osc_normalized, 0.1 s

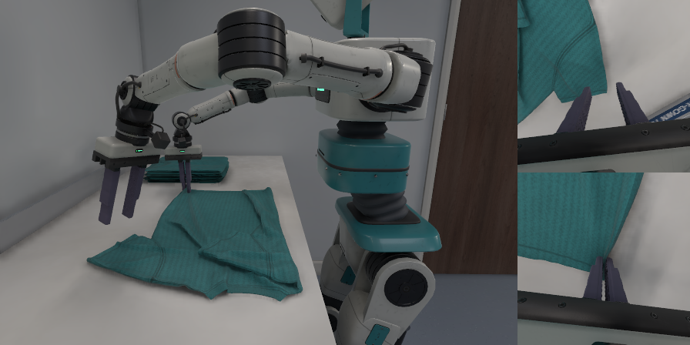R 578 -325 14, -3 0 -100, 100 7 -3, 6. L 600 209 132, 28 0 -96, 44 89 12, 48. Base. Camera 295 856 399, 1 -97 -26, -100 -1 1

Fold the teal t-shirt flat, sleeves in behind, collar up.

[0.000, 0.000, 0.000, 0.000, 0.000, 0.000, 0.89, 0.028, 0.004, -0.013, -0.002, -0.011, -0.005, 0.21, 0.000, 0.000, 0.000]
